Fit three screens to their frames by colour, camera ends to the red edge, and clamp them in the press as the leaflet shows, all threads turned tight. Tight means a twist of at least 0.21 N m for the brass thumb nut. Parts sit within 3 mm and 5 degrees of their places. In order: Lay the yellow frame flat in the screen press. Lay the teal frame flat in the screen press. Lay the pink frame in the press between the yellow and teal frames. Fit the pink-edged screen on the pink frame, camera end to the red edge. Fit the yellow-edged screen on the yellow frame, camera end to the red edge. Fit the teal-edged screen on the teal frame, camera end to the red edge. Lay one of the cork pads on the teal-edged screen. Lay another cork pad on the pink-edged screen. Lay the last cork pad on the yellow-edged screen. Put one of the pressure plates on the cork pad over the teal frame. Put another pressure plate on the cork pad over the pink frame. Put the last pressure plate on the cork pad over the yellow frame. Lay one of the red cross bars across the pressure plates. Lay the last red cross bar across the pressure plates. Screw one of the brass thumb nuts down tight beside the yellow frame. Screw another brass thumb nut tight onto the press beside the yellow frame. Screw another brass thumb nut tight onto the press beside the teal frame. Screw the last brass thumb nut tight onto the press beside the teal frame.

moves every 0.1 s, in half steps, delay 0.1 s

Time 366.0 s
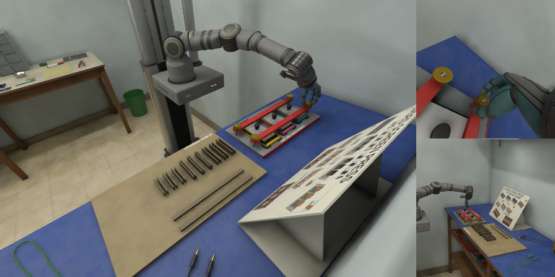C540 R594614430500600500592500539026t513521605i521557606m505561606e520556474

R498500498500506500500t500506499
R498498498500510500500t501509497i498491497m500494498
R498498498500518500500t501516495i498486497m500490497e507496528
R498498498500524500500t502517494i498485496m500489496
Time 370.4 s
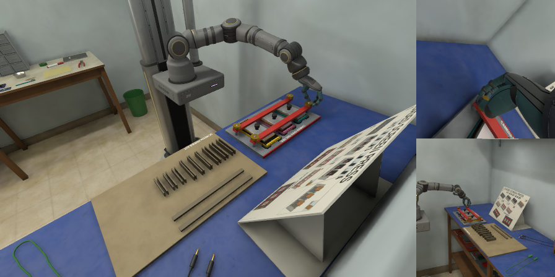C540 R596614431501600499576499435020t521529600i521560608m505562606e522556504

Rt493487502i499504499
Rt499500501i499501499m500500501
R500500500500496500500t501505501i499499499m500499501
R500498500500492500500t501506500
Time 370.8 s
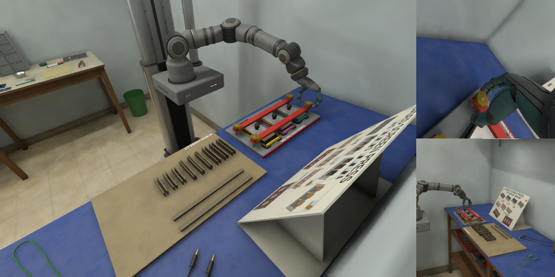C540 R594614430501600499576499435043t511509604i521566606m505565605e522556504

R500498498500482500500
R500498500500472500500
R500498498500462500500i500499500
R500500500500458500500t501501501
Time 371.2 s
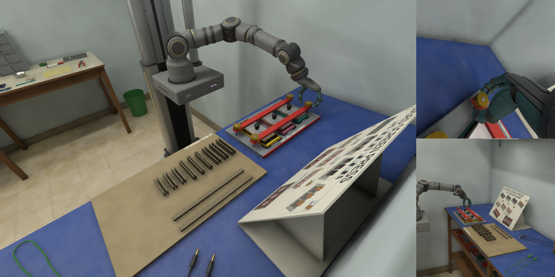C540 R594614430500600499583499444038t512514604i520565606m505564606e522554502

R500498498500456500500
R500500500500454500500
R500498498500454500500t500501500i500500499
R500500500502454500500
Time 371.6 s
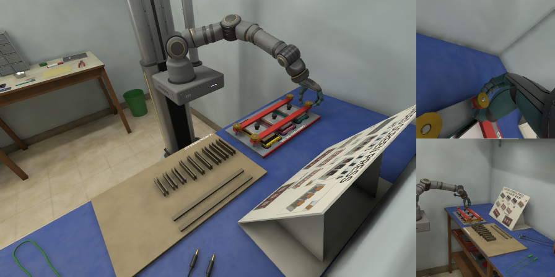C540 R595614430501600499595499469037t513515605i520564606m505564606e522552496

R498500498502456500500
R500498500502456500500
R500498498500454500500e498512456
R500498500502454500500
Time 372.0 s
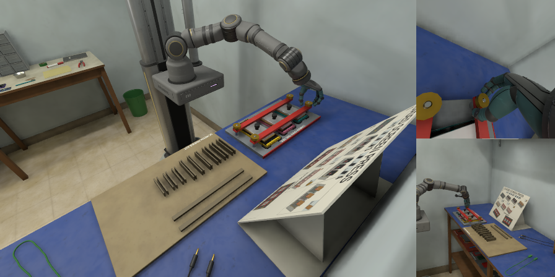C540 R595614430500600500600500496036t513515604i520564605m505564606e522552488

R498500498502454500500
R498500500502456500500
R500500498500460500500
R500500500500466500500
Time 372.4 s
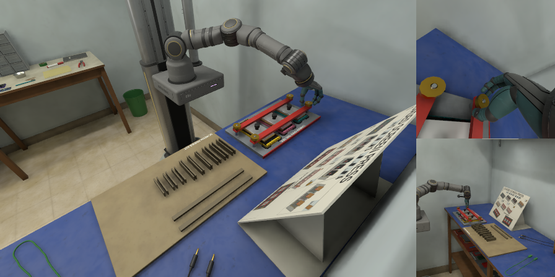C540 R595615430500600500597500523036t513515604i520564605m505564606e521555480

R500500500502474500500
R498498500502482498500
R498498498500488498500
hold
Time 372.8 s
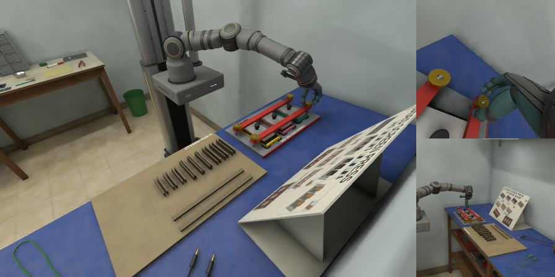C540 R595615430500600500593499538036t513515604i520564605m505564606e520557475

R498498498500496500500
hold
hold
hold
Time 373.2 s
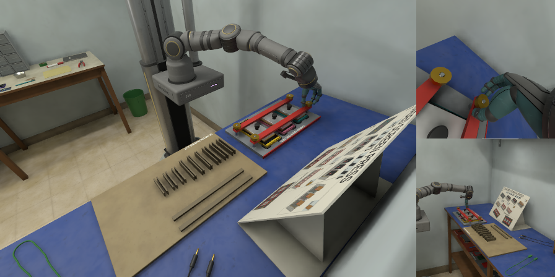C540 R595615430501600500592499540036t513515604i520564605m505564606e520557474

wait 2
Rt500505500i500496500m500494499
R500500500500502502500
Ri500496500m500495500
Rt500504500i500496500m500496500
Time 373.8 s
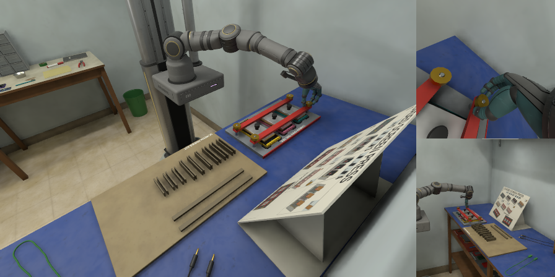C540 R595615430500600500592500539028t513519605i520560605m505559605e520557474

R498498498500502500500t500499500i500496500m500496500
Ri500496500m500495500
R500498500500506498500i500496500m500501500
R498498498500510500500i500496500m500501500
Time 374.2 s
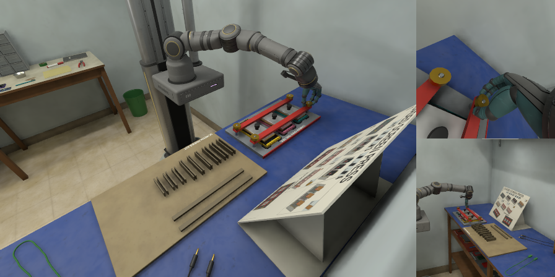C540 R595615430500600500592500538026t513518605i520556605m505556606e520557474

R498498498500518500500i500496500
R498498498500524500500t500501500i500499500m500499500
R498498500500532500500t501509499i499497499m500495499
R498498498500540500500t501513497i499495498m500493497
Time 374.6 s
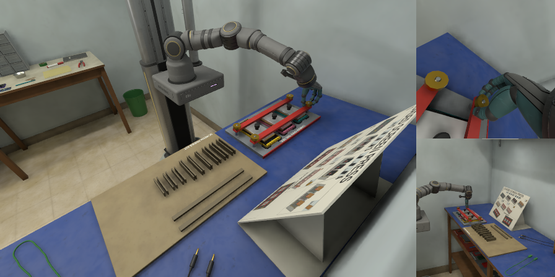C540 R595615430500600500597500526025t513518605i520554605m505557606e521555479

R498498498500544500500t501514497i499494498
R498498498498546500500t502515496i499493498m499492497
R498498498498546500500t504517496i498492498m499490497
R498498498498546500500t505520494i498491497m499490496e504498552
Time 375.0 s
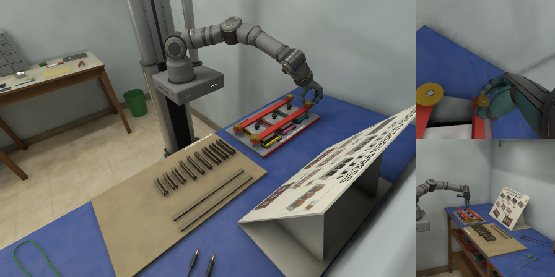C540 R595615430500600500600500499022t510520604i521554605m505556605e522552488

R498498498500546500500t506522493i498489496m500489495
R498498498500546500500t506524492i498489496m500487495
R498498496500544500500
R498498496498540500500
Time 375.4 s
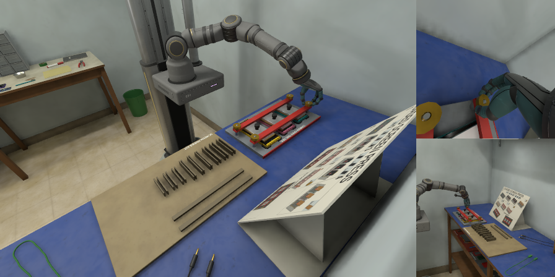C540 R595615431500600500596500472019t510523604i521552604m506557605e522552496

R498498496498538500500m498486494
R498498494498534500500
R496498494500528500500t509522492m498485494
R496498492500520500500
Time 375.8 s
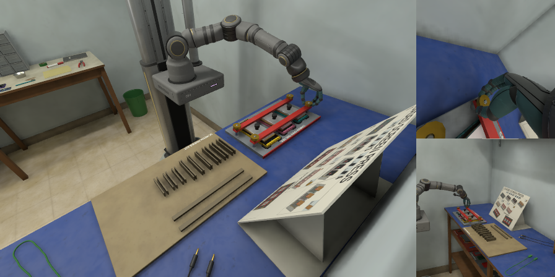C540 R596615431500600500589500454019t508523604i520550604m506557605e522553500

R496498492500516500500
R496498492500514500500
R496498492500514500500t511522492i498493497
R496498492498514500500
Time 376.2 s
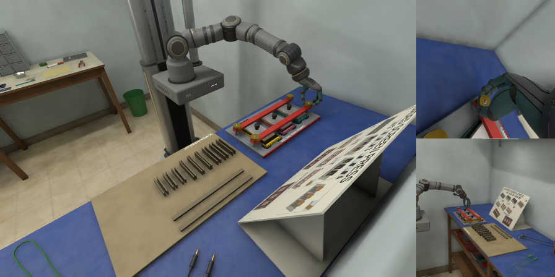C540 R596615431500600500585500447018t508523604i521550604m506558606e522554502

R496498492498514500500
R494498492498514500500t512522492i498494498m498484493
R494498492500514502500
R494498492500514502500t513523492
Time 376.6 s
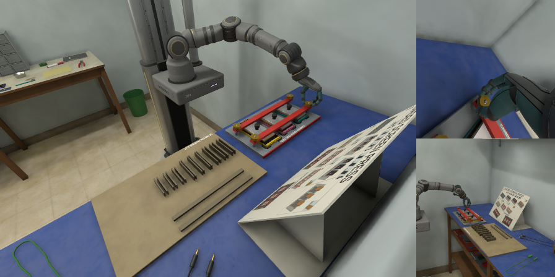C540 R596615431501600499581499441014t515527603i520549604m506558606e522555503

R492498490500514502500t505517494i498494498m498483493
R492498490500512500500t496514495m499487495
R488498491500510500500t494505498
R488498491t494508497i499492497m500484494
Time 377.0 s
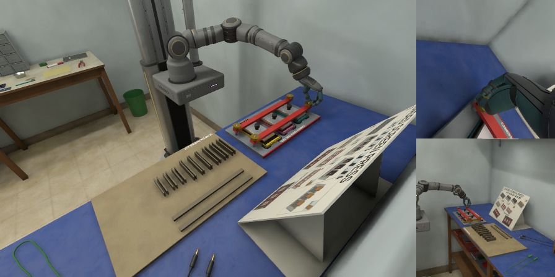C540 R597615432501600500577499436001t521538599i519547603m506556605e522556504

hold
Ri499491497
Rt495509496m497483494
R496498498500500500500m497483494
hold
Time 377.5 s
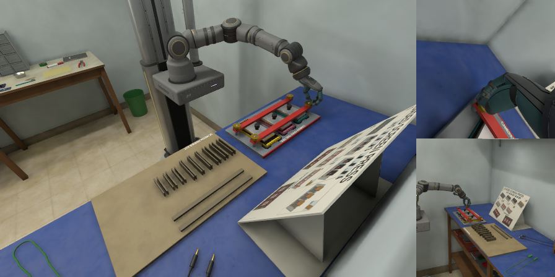C540 R597615431501600500576499435000t521539600i519545603m506556606e522556504

Rt495510496i498492497m499482493
hold
R498498500500500500500
Rt496511495i499490496m499482492
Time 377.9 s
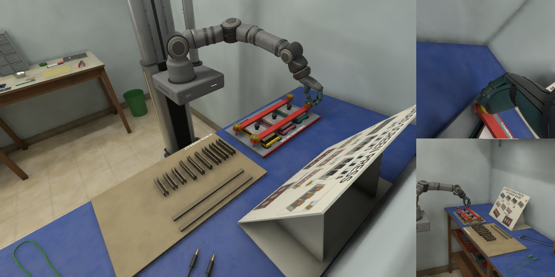C540 R597614432502600499576498436000t520539600i518545604m506554606e522556504

hold
hold
Rt495509495i497489496m496484493
hold
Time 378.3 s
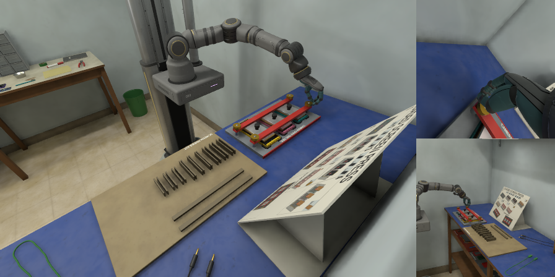C540 R598614431502600499576498435000t520541599i520547605m508551606e522556504

Rt497508495i497489496
R486500497t496502498i499495498m499489495
R478500491502502504500t495487502i501507501m501501498
R475500489t494474504i501517502m501510499
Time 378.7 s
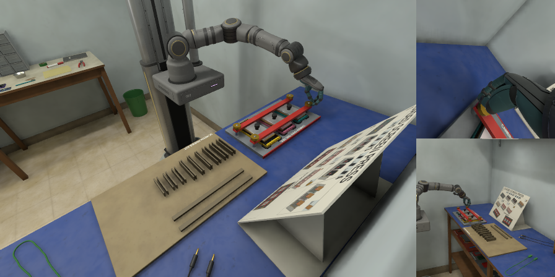C540 R598614432502600499576498436000t519541598i519548605m505553606e522556504

Rt493470505i501514501m500511499
Rt489465506i501513500m499510499
Rt488470504
R500506498500498502500t493486501i500503499m500502499
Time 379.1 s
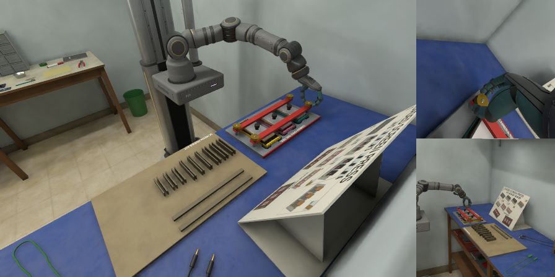C540 R595614430501600500576499435041t512511603i520564606m505565605e522556504

Rt500501500m500499500
R500500500500494500500t502507501
R498498500500488500500t502507501
R498498498500478500500
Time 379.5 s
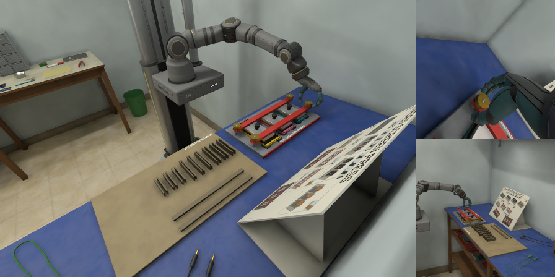C540 R595614430500600500578500437040t512512604i520565606m505564605e522555503

R498498498500468500500t501503500i500499499
R500500498500460500500i500499500
R500498498500456500500i500499500
R500500500500456500500
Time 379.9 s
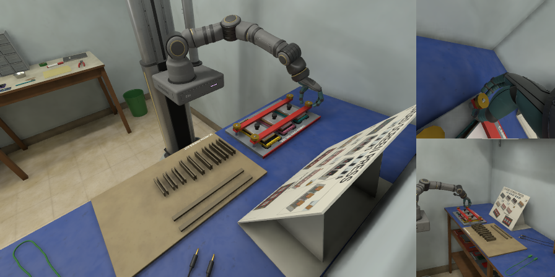C540 R595614430500600499589500455037t513515604i520564605m505564605e522552499

R498498498502456500500
R498500498502454500500
R498498498502454500500
R498498498500454500500
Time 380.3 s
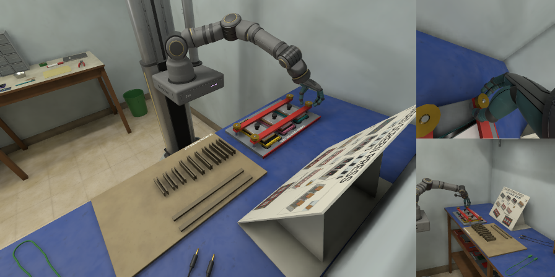C540 R595615430500600500598500481036t513515604i520564605m505564605e522551493

R498498500500454500500
R498500498502454500500
R498500498502454500500
R498500498502456500500
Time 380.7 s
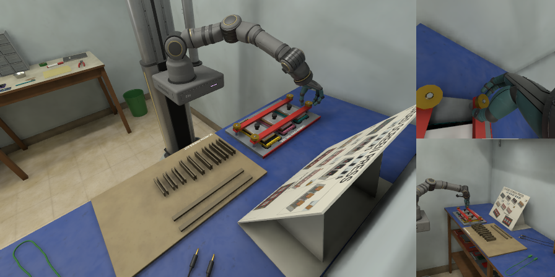C540 R595615430500600500600500509036t513515604i520564605m505564605e521552484

R498500500500456500500
R498500500502462500500
R498500498502468498500
R498498498502478498500
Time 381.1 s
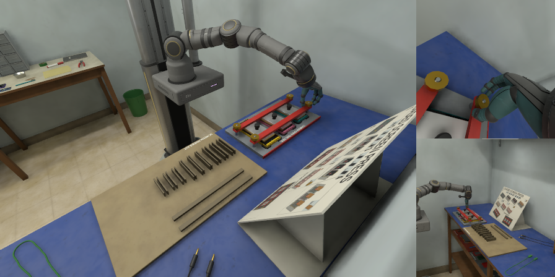C540 R595615430500600500595500533036t513515604i520564605m505564605e520555476

R498500498500486500500
R500498500500492500500
hold
hold
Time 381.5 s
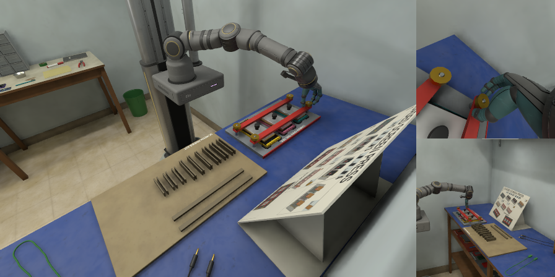C540 R595615430500600500592500539036t513515604i520564605m505564605e519556473

R498498498500498500500
hold
hold
hold
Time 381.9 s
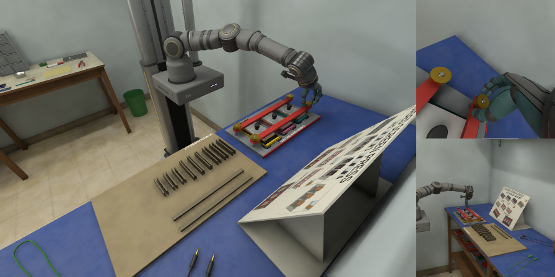C540 R595615430500600500592500540036t513515604i520563605m505563605e519556473

Rt500501500i500498500m500499500
Rt500504500i500495500m500495500
R498500500500502500500i500495500
Rt500504500i500495500m500495500
Rt500504500i500494500m500495500
R500498498500504498500i500495500m500495500
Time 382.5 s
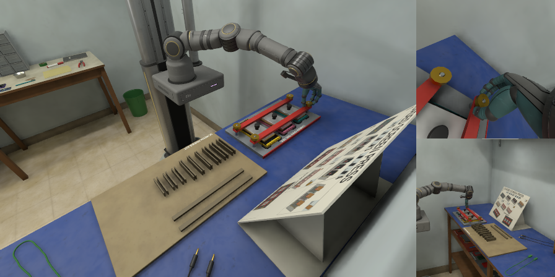C540 R595615430500600500592500539026t513519604i520557606m505558605e519556473

R500498498500506498500t500504500i500494500m501500500
R498498498500510500500i500497499m500498499
R498498498500516500500t501514497i499493498m500494498e507496524
R498498498500524500500t502523493i498490496m499489496
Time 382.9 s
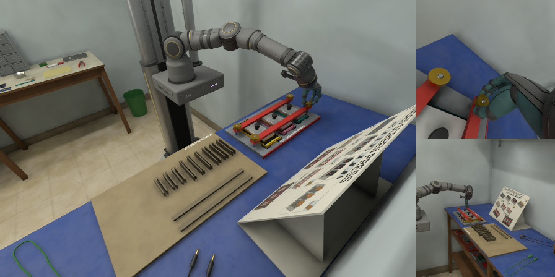C540 R595615430500600500594500534023t513520605i520555606m506557605e520555476

R498498500500534500500t502521493
R498498498500540500500t503523492i498489496m499488495
R498498498500546500500t505523492
R500498496500546500500
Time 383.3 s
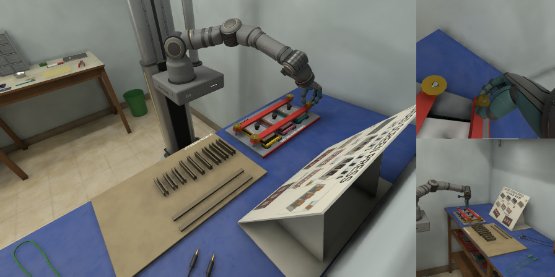C540 R595615430500600500599500513021t509522604i521554605m505557605e521553484

R500498498500548500500t508523492
R500496498500546500500
R498496500498546500500
R498496500498544500500t512523492i497488496
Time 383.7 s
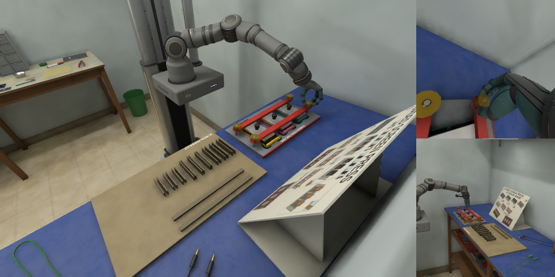C540 R595615430500600500599500485020t506522604i521554605m505556605e522551491

R498498500498536500500
R498498498500526500500
R498498498500516500500t516523492m499488495
R498498498500500500500t518523492
